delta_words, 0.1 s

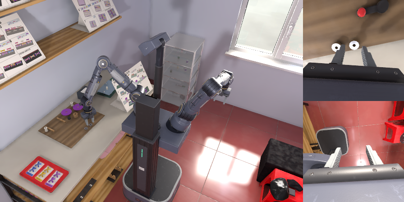R 553 1134 1388, 0 100 0, 89 0 -46, 62. L -434 1389 1377, -1 100 0, 73 0 68, 41. Base. Camera 1441, 3 64 77, 100 -4 0

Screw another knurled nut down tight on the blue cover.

R right 0 L down 4 close 3 B500500500
